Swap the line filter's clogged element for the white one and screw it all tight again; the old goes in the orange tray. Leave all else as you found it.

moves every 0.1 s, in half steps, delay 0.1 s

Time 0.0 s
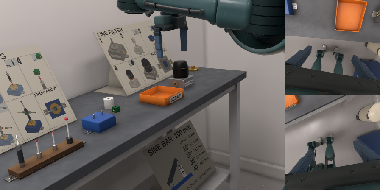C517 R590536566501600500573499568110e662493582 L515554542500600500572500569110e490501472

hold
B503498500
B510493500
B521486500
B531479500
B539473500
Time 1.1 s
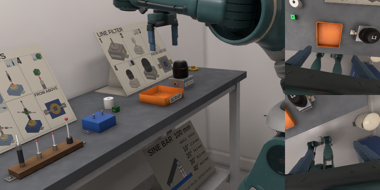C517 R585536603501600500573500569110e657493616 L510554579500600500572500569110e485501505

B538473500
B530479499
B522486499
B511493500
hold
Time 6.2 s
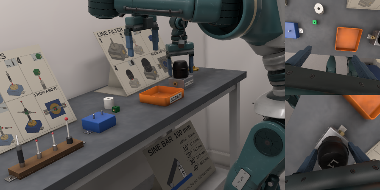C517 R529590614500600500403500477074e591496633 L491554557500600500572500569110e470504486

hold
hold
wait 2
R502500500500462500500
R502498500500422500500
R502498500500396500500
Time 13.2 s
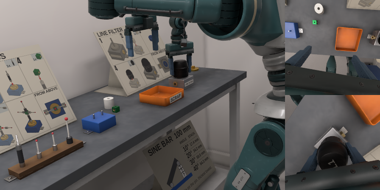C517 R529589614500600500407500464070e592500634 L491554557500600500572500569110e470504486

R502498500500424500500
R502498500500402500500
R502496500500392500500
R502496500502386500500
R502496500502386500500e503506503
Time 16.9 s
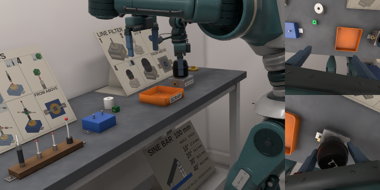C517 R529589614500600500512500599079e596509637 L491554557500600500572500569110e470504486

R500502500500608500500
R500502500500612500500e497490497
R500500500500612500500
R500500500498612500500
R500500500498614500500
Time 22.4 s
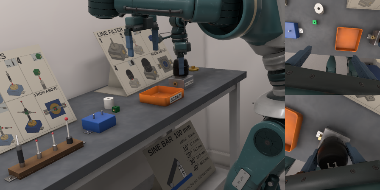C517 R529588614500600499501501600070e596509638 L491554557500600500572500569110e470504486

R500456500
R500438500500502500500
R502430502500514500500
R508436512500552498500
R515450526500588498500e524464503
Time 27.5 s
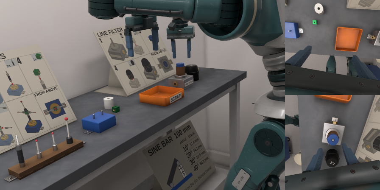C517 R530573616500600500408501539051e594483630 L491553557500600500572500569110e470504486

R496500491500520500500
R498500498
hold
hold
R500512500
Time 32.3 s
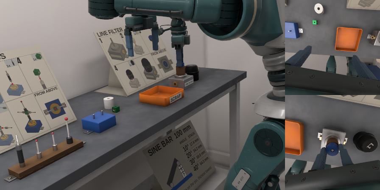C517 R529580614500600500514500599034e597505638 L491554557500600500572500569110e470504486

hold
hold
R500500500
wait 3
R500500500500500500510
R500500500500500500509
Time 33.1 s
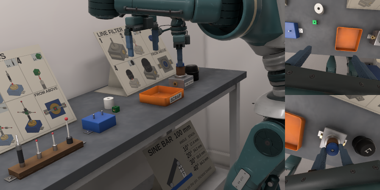C517 R529580614500600500510500599035e597505638 L491554557500600500572500569110e470504486

hold
hold
R500500500500502500500
R500500500500522500500
R502498500500550500500
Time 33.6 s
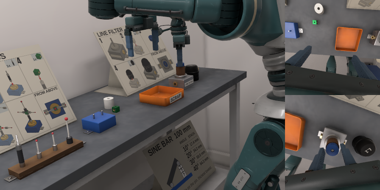C517 R529580614500600500516500599043e597505638 L491554557500600500572500569110e470504486

R502500498500578500500
R500502498500600500500
R500502500498610500500e497490497
R500500500498614500500
R500500500500614500500
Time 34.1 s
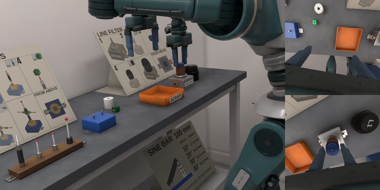C517 R529580614500600500586500550043e597503637 L491554557500600500572500569110e470504486

R500500500500614500500
R500500500498614500500
R500500500498612500500e497486495
R500500500500612500500
R500498500500612500500
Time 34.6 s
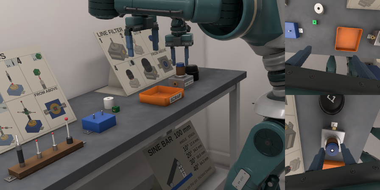C517 R529580614500600500592500461043e596501637 L491554557500600500572500569110e470504486

R500500500498614500500
R500500500498614500500
R500500500500612500500e494480492
R500500500500612500500
R500500500500614500500
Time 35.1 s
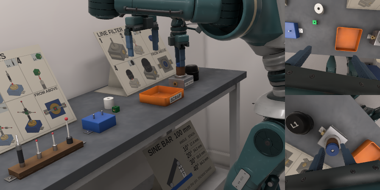C517 R529580614500600500513500401043e596498635 L491553557500600500572500569110e470504486

R500500500498614500500
R500498500498614500500
R500500500500612500500
R500500500500614500500e492478488
R500500500500614500500
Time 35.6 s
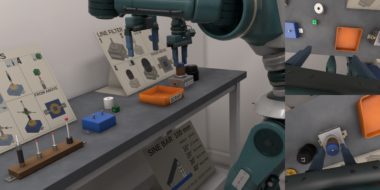C517 R529580614500600500415500447043e594493633 L491554557500600500572500569110e470504486

R500500500498614500500
R500500500498612500500
R500500500498598500500
R500498500500578500500
R502500500500548498500
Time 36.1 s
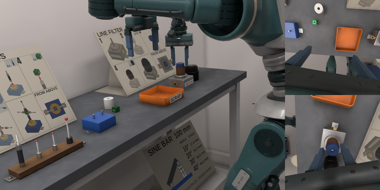C517 R529580614500600500407500536043e593488631 L491554557500600500572500569110e470504486

R500500500
hold
R500500500500500500476
hold
hold
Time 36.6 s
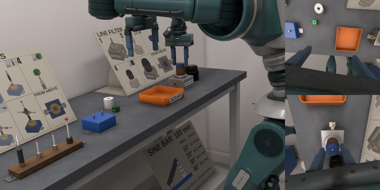C517 R529580614500600500410500543035e592488630 L491554557500600500572500569110e470504486

hold
R500500500500498500500
R500500500500474500500
R500498500500442500500
R500498500500414500500
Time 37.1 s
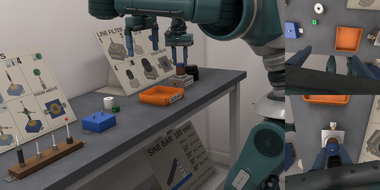C517 R529580614500600500403500525034e593489631 L491554557500600500572500569110e470504486

R500496500500398500500e506512510
R500496500500390500500
R500496500502388500500
R502496500502386500500
R502496500500386500500
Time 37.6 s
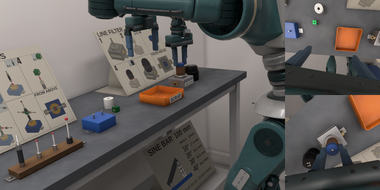C517 R529580614500600500426500433034e594494634 L491554557500600500572500569110e470504486

R502496500500386500500
R502496500502388500500e505510505
R502496500502386500500
R502496500502386500500
R502496500502386500500
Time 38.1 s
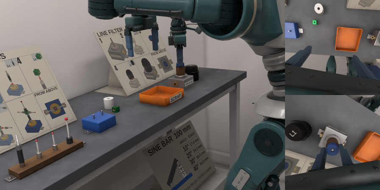C517 R529580614500600500511500401034e595497635 L491554557500600500572500569110e470504486

R502496500502386500500e503506503
R502496500502386500500
R502496500502386500500
R502496500502388500500
R502496500502388500500e503506503
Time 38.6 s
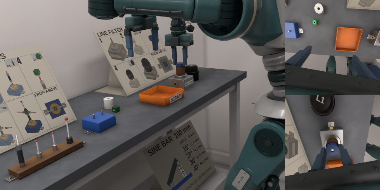C517 R529580614501600500595499468034e596502637 L491554557500600500572500569110e470504486

R502496500502386502500
R500496500502386502500
R500496500502386502500e505504503
R500496500502386502500
R500496500502386500500
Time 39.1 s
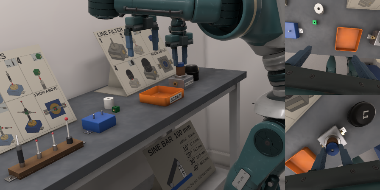C517 R529580614500600500582500557034e597503637 L491554557500600500572500569110e470504486

R500496500500388500500
R500496500500400500500
R500496500500414500500e502498500
R500496500500444500500
hold
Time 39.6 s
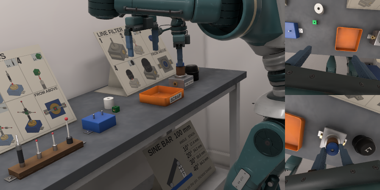C517 R529580614500600500504500600034e597505638 L491554557500600500572500569110e470504486

hold
hold
R500500500
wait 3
R500500500500500500510
R500500500500500500508
hold
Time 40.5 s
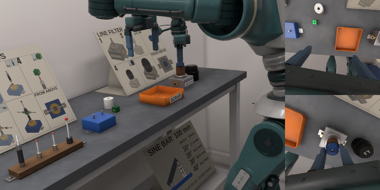C517 R529580614500600500502500600040e597505638 L491554557500600500572500569110e470504486

hold
R500500500500506500500
R500500500500534500500
R500498500500566500500
R500500500500592500500
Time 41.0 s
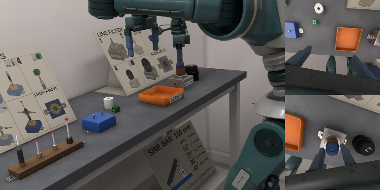C517 R529580614500600500519500598042e597505638 L491554557500600500572500569110e470504486

R500502498500606500500
R500502498500610500500e498488498
R500500500498614500500
R500500500498614500500
R502500500500614500500
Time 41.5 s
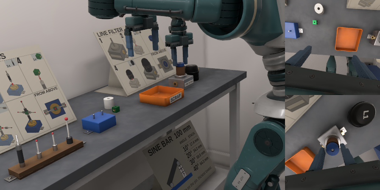C517 R529580614500600500596500529042e597503637 L491554557500600500572500569110e470504486

R500498500500612500500e497484495
R500498500498614500500
R500500500498614500500
R500500502500614500500
R500500500500614500500
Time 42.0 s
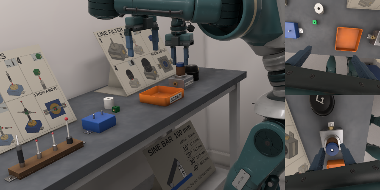C517 R529580614500600500580500441042e596501637 L491554557500600500572500569110e470504486

R500500500500614500500e497484495
R500500500500612500500
R500500500500612500500
R500500500498612500500
R500500500498614500500e495482493
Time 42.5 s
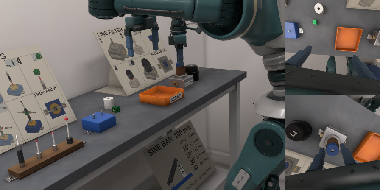C517 R529580614500600500490500400042e595497635 L491554557500600500572500569110e470504486

R500500500500614500500
R500500500500614500500
R500500500500614500500
R500500500500614500500
R500500500498614500500e494478488
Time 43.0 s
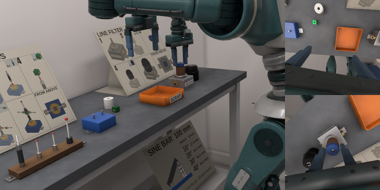C517 R529580614500600500409500458042e594493634 L491554557500600500572500569110e470504486

R500500500498610500500
R500498500500596500500
R500500500500578500500
R500500500500544500500
R500500500500514500500
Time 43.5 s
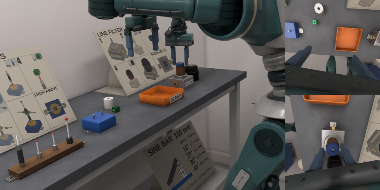C517 R529580614500600500409500541042e593488631 L491554557500600500572500569110e470504486

hold
R500500500500500500477
hold
hold
hold
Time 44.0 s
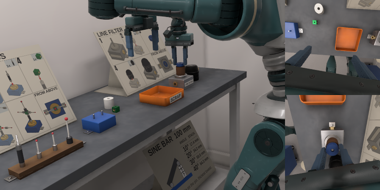C517 R529580614500600500410500543034e592488631 L491554557500600500572500569110e470504486

R500500500500492500500
R500500500500464500500
R500498500500434500500
R502498500500410500500
R502496500500394500500
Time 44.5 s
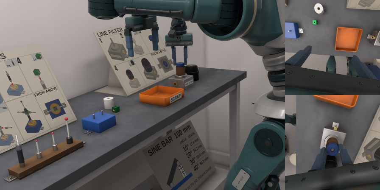C517 R529580614500600500400500502034e593491632 L491554557500600500572500569110e470504486

R502496500502388500500
R502496500502388500500
R502496500502388500500e505514507
R502496500500386500500
R502496500500386500500
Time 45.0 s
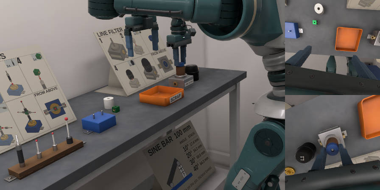C517 R529580614500600500438500421034e595495634 L491554557500600500572500569110e470504486

R502496500502386500500e505510505
R502496500502388500500
R502496500502386500500
R502496500502386500500
R502496500502388500500e502506502
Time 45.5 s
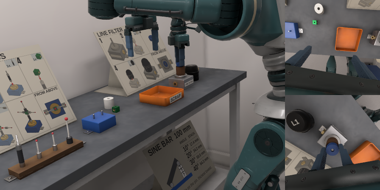C517 R529580614500600499547500411034e596500636 L491554557500600500572500569110e470504486

R502496500502388500500
R502496500502386500500
R502496500502386500500
R502496500502388500500
R502496500502388502500e505504503
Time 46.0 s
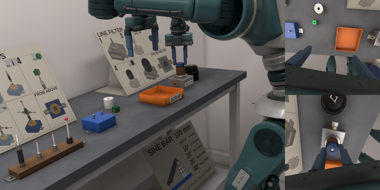C517 R529580614501600499599499485034e597502637 L491554557500600500572500569110e470504486

R502496500502386502500
R502496500502386502500
R500496500502386502500
R500496500502388500500e500502500
R500496500500390500500
